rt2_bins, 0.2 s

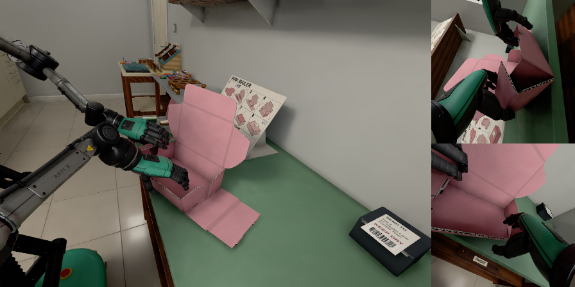R 463 -112 62, 11 -2 -99, 99 1 11, 68, tips 21 23 126, 21 103 124, 4 108 123, -12 107 121, -29 105 102. L 491 89 86, 72 6 -69, -43 82 -38, 73, tips 15 -4 125, 21 -90 126, 4 -93 125, -13 -91 122, -28 -92 108. Base. Camera 375 -544 457, 43 76 -49, 89 -44 9

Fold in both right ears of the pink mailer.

0 128 128 128 128 128 128 75 128 128 128 128 128 128 128 128 128 128 128 128 128 128 128 128 128 128 128 127 128 62 128 129 127 128 127 128 128 128 128 128 128 128 128 128 128 128 128 128
